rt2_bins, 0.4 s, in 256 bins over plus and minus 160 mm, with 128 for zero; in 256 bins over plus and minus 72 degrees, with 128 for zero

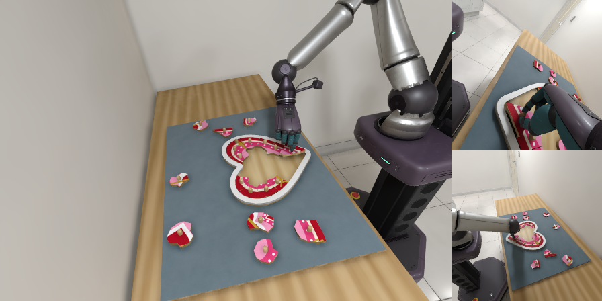R 403 -41 53, 1 2 -100, 21 98 2, 2, tips 15 33 124, 16 56 126, 6 45 64, -10 42 57, -21 41 53. Base. Camera 673 514 561, -7 -76 -64, -98 18 -11

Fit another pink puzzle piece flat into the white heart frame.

0 128 129 121 129 128 128 255 128 128 128 128 128 128 128 128 128 128 128 128 128 128 128 128 128 128
